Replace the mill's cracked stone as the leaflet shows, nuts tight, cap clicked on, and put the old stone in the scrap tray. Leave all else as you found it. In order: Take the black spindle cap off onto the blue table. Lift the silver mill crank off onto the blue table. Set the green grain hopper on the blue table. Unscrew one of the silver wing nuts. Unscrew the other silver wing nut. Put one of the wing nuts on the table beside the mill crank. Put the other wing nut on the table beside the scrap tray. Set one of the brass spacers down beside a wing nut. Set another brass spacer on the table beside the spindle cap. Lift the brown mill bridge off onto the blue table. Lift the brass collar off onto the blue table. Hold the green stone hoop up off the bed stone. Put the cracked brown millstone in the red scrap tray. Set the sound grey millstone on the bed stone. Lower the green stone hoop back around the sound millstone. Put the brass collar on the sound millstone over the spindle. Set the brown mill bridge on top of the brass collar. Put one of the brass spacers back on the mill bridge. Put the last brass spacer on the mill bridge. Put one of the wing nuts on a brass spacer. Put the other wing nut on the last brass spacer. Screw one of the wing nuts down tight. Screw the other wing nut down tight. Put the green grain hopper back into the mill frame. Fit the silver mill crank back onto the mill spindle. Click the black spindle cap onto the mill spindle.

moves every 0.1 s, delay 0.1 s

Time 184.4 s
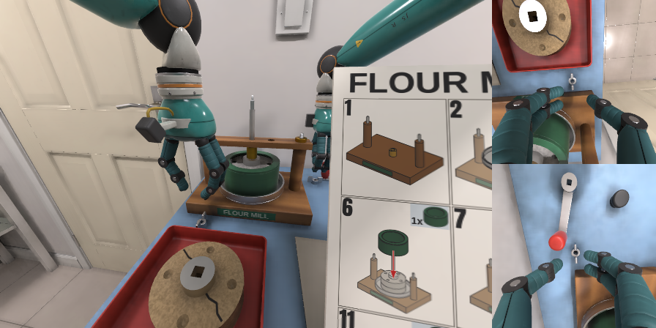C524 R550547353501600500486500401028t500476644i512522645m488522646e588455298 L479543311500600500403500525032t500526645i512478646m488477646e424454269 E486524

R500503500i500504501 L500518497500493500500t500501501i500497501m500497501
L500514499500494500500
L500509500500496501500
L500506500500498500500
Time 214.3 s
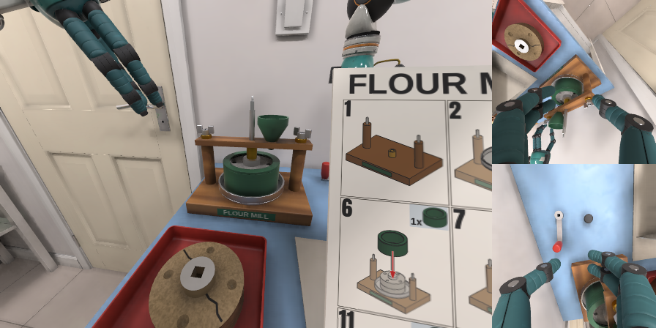C524 R562525346502600500469501405042t500470645i512529647m488529647e601442288 L463504313534591524441500581055t500536646i512464647m488464646e391445244 E486524

R537536508500505500500
R535536507500504500500
R529533506501504500500e505515502
R522530505501503500500e502513503
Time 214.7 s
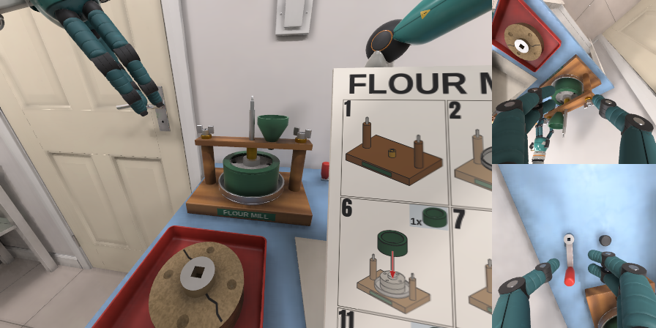C524 R576540349502600500463501407042t500470645i512529646m488529646e605449289 L463504313534591524441500581055t500536646i512464647m488464646e391445244 E486524

R513523503500502500500
R507517501
R503509501501501500500
R501506500
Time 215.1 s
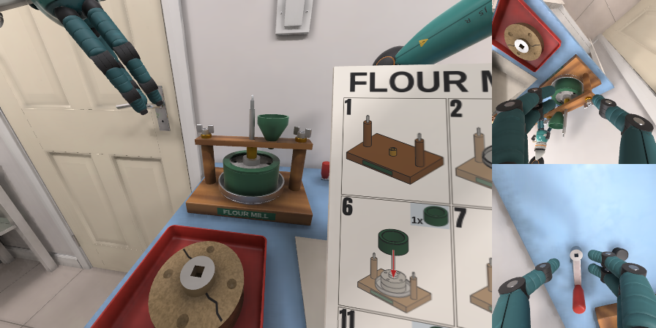C524 R580547350502600500461501408042t500470645i512529646m488529646e605453290 L463503313534591524441500581055t500536646i512464647m488464646e391444244 E486524

hold
R500502500
hold
R500500500
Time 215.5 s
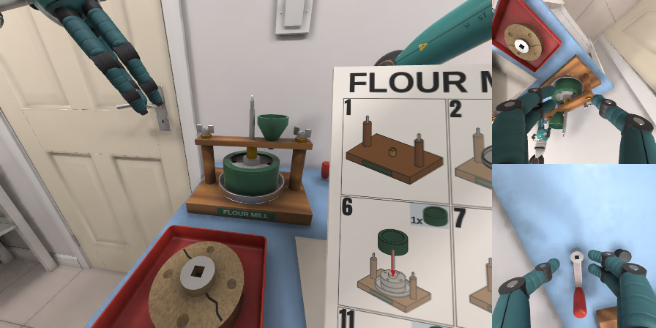C524 R580548350502600500461501408042t500470645i512529646m488529646e605453290 L463503313534591524441500581055t500536646i512464647m488464646e391444244 E486524

R500500500
R500503499500499500500
R499508498
R499512498
R500513500
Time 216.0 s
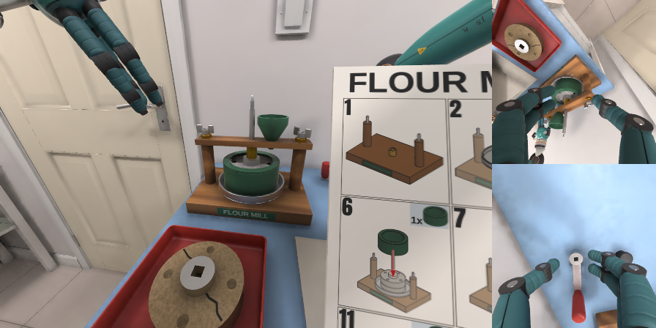C524 R580551350502600500462501408042t500470645i512529646m488529646e605455290 L463503313534591524441500581055t500536646i512464647m488464646e391444245 E486524

R500512500
R500510500t500503500i500496500m500496500
R500507500t500504500i500495500m500495500
R500505500
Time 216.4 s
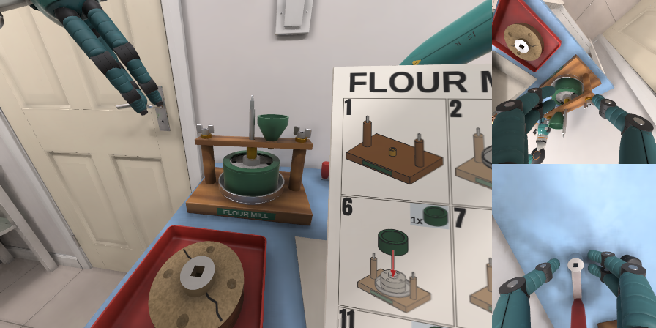C524 R580556350502600500462501408037t500472645i512526646m488526646e604457291 L463503313534591524441500581055t500536646i512464647m488464646e391444245 E486524

Rt500504500i500495500m500495500
Rt500504500i500495500m500495500
Rt500504500m500495500
Rt500504500i500495500m500495500
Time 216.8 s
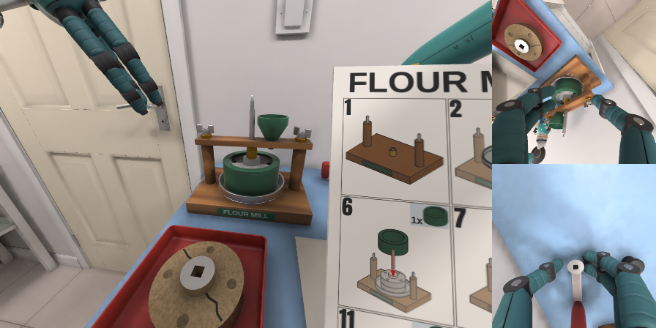C524 R580556350502600500462501408027t500476645i512521646m488521646e604458292 L463503313534591524441500581055t500536646i512464647m488464646e391444245 E486524

Rt500504500i500495500m500495500
Rt500504500m500495500
Rt500504500i500495500m500495500
Rt500504500i500495500m500495500
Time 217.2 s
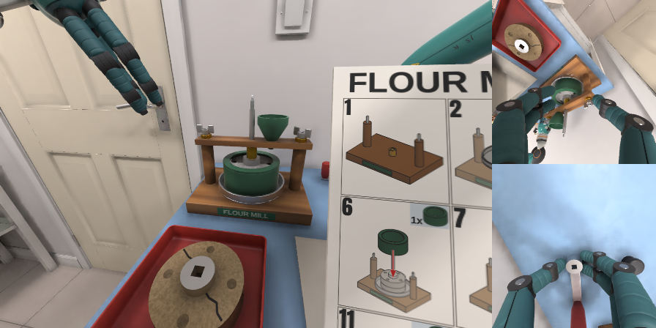C524 R580556350502600500462501408018t500480645i512516646m488516647e604458291 L463503313534591524441500581055t500536646i512464647m488464646e391444245 E486524

Rt500499500m500501500
Ri500495500m500501499
Rt500508497i500495498m500492497
Rt500518493i500490495m500486495
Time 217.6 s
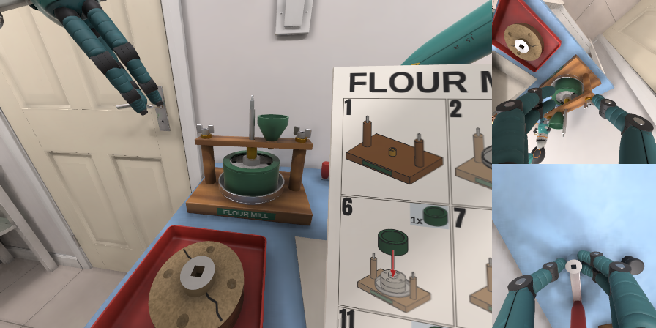C524 R580556350502600500462501408017t500480645i512512647m488516646e604458291 L463503313534591524441500581055t500536646i512464647m488464646e391444245 E486524

R500497500t500516494i500492496m500488496
R500493500t500515494i500492496m500487495
R500487500t500515494i500491496m500486495
R500484500
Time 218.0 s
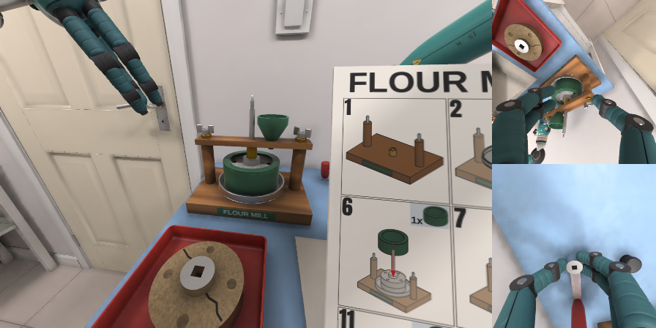C524 R580554350502600500462501408013t500483645i512511645m488515646e605456291 L463503313534591524441500581055t500536646i512464647m488464646e391444244 E486524

R500485500
R500489500i500492497
R500494500t500516493i500491496m500485494
Rt500518492i500489496m500483493
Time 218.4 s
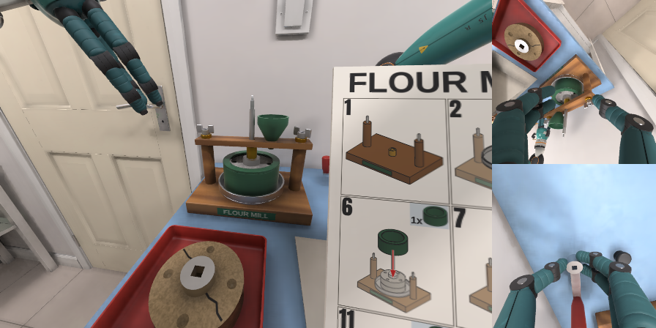C524 R580549350502600500462501408013t500483645i512511645m488515647e605454290 L463503313534591524441500581055t500536646i512464647m488464646e391444244 E486524

Rt500520491i500487495m500481492
Rt500521490m500480491
R499499501i500486494
R494495502500499501500
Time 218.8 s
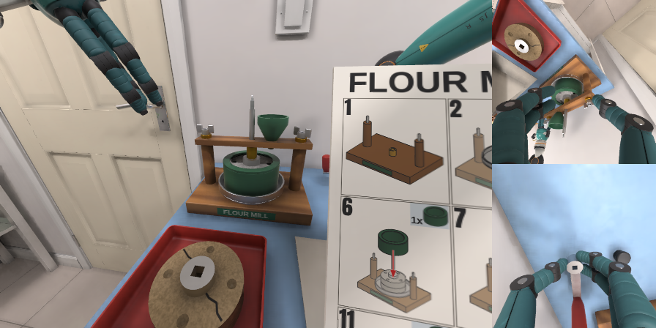C524 R580549350502600500462501408012t500483644i512511646m488515647e605454290 L463503313534591524441500581055t500536646i512464647m488464646e391444245 E486524

R487490504500498501500
R477482507500498502500
R469474509501497502500
R463468508501497502500
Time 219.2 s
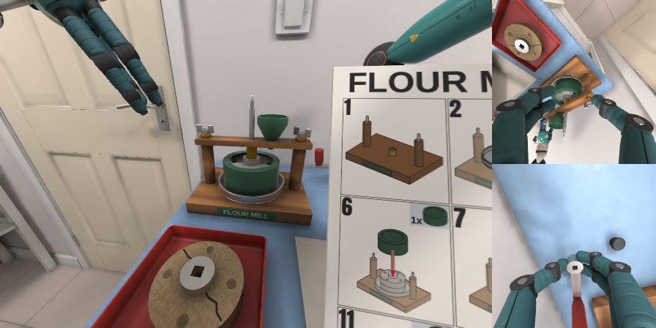C524 R571541352500600501465501406012t500483644i512511646m488515647e602451291 L463503313534591524441500581055t500536646i512464647m488464646e391444244 E486524

R459466506501496503500e482484505
R459465504501496503500
R459464502501496503500
R458465499500496503500
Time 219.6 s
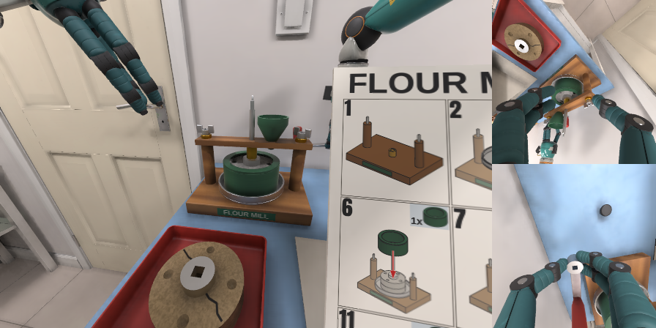C524 R554527354496600502470501405012t500484644i512511646m488515647e594445293 L463504313534591524441500581055t500536646i512464647m488464646e391444244 E486524

R458464498500496503500
R458465495500497503500
R458465492501497503500
R459466489501496503500
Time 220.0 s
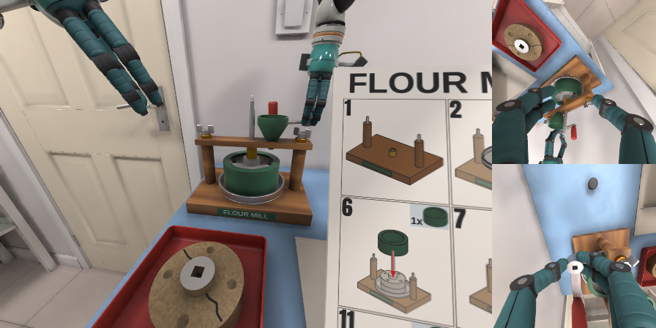C524 R536512352492600502475500403012t500484644i512511646m488515647e587439294 L463504313534591524441500581055t500536646i512464647m488464646e391444244 E486524

R459466488500496503500
R459468485500496503500t500520491i500487494m500479490e481483498
R459469483501496503500
R460473480501496503500
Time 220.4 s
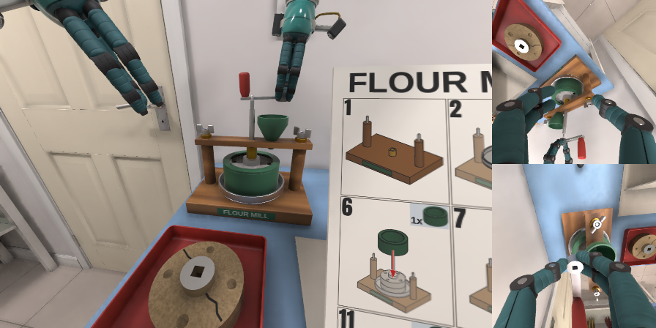C524 R518497346488599503481500402012t500483644i512511646m488515647e579432293 L463503313534591524441500581055t500536646i512464647m488464646e391444245 E486524

R464478478500497503500
R472489481500498503500
R482500487500498502500
R491508493
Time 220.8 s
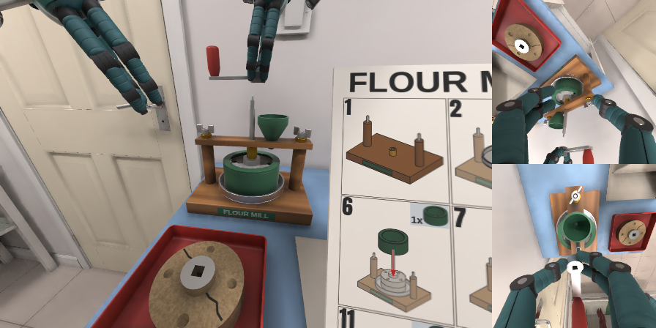C524 R505492338485599503485500401012t500483644i512511646m488515647e575429292 L463503313534591524441500581055t500536646i512464647m488464646e391444245 E486524

R497509498
R500507500500500501500
R501505500
hold
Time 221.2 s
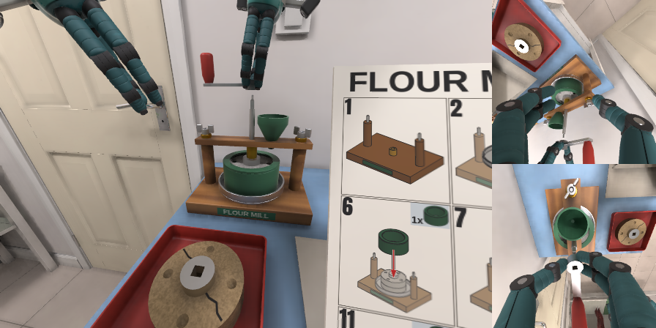C524 R505495337484599502485500401012t500483644i512511646m488515647e575430293 L463503313534591524441500581055t500536646i512464647m488464646e391444245 E486524

hold
hold
R500500501499500500500
R501501501498500501500
R501502501497499501500
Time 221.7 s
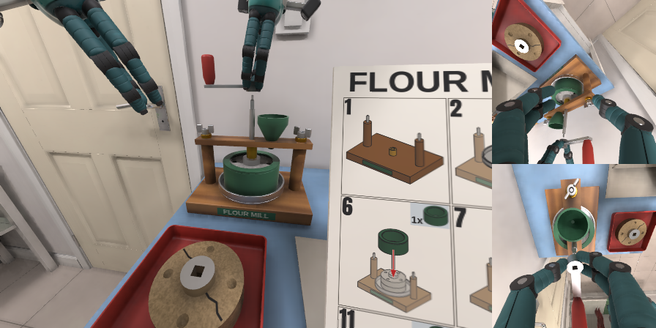C524 R505496337484599501485499401012t500483644i512511646m488515647e575430293 L463503313534591524441500581055t500536646i512464647m488464646e391444245 E486524

R501503501497499501500
R500506500
R501509500i500488495m500478489
R501509500
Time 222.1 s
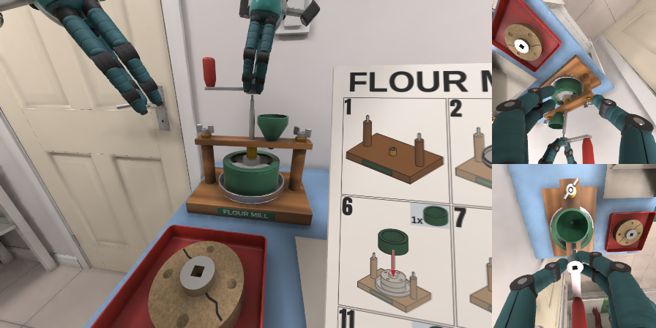C524 R505498337483599498486496401012t500483644i512511646m488515647e575432294 L463503313534591524441500581055t500536646i512464647m488464646e391444245 E486524

R500508500
R500506500
R500505500
hold
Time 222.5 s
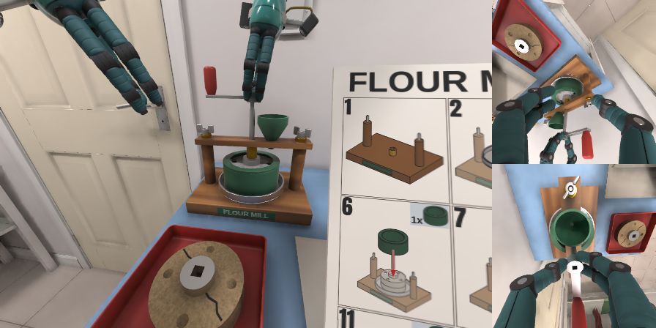C524 R505501337483599498486496401012t500483644i512511646m488515646e575433295 L463503313534591524441500581055t500536646i512464647m488464646e391444245 E486524

hold
hold
R500502500499500500500
R501504501
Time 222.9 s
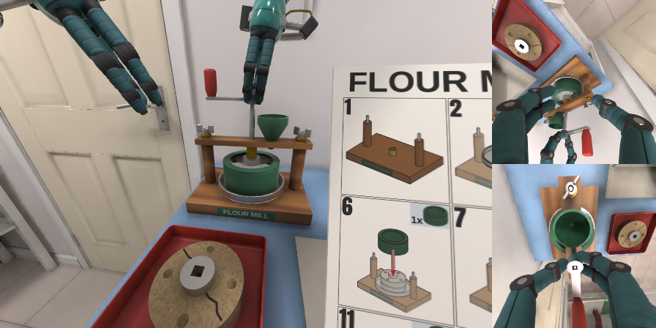C524 R505502337483599498486495401012t500483644i512511646m488515646e575434295 L463503313534591524441500581055t500536646i512464647m488464646e391444245 E486524

R501506501
R500505501
R500504500
R500503500
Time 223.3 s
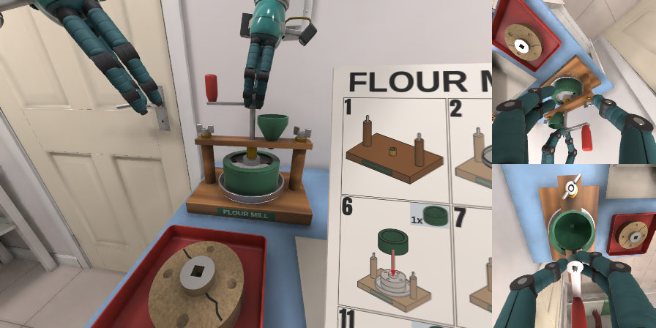C524 R505504338483599497486495401012t500483644i512511646m488515646e574435295 L463503313534591524441500581055t500536646i512464647m488464646e391444245 E486524

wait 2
R500501500t500510496i500494498m500488495
R500500500t500499500i500499500m500499500
Rt500498500i500502500m500501500
Rt500498500i500503500m500503500
